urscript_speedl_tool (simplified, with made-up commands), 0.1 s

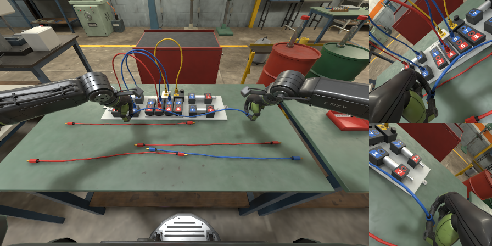R 278 427 408, 2 99 -13, 2 13 99, 3, tips 18 34 107, 20 58 108, 7 46 62, -10 43 56, -22 42 50. L -233 424 397, -2 99 -13, 7 -13 -99, 3, tips 18 -34 107, 19 -58 108, 7 -46 62, -10 -43 55, -22 -43 50. Base. Head 0 49. Camera 529, 0 75 66, 100 0 0

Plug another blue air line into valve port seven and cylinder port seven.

right: speedl(in_tool([0.107, -0.019, -0.051, -0.04, 0.68, 0.26]), a=5)
right: rq_move(255)
right: set_thumb([0.000, 0.000, 0.000])
right: set_index([0.000, 0.000, 0.000])
right: set_middle([0.000, 0.000, 0.000])
right: set_ring([0.000, 0.000, 0.000])
right: set_little([0.000, 0.000, 0.000])
left: speedl(in_tool([0.066, 0.009, -0.058, 0.03, 0.67, -0.23]), a=5)
left: rq_move(255)
left: set_thumb([0.000, 0.000, 0.000])
left: set_index([0.000, 0.000, 0.000])
left: set_middle([0.000, 0.000, 0.000])
left: set_ring([0.000, 0.000, 0.000])
left: set_little([0.000, 0.000, 0.000])
set_base([0.000, 0.000, 0.00])
set_head([0.00, 0.00])
